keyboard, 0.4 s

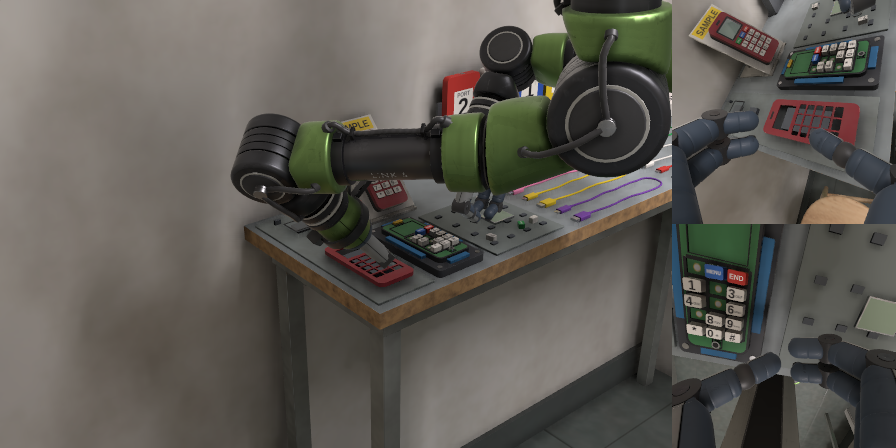R 193 497 1056, -1 100 -1, 59 1 81, 6, tips 0 -11 127, 12 12 129, -12 12 129. L 13 450 951, 19 52 84, 68 54 -49, 40, tips 0 29 130, 12 -28 131, -12 -28 131. Base. Camera 534, -1 42 91, 100 3 0

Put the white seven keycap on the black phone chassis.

R> d19 f9 w5 k2 e16 j1 z6
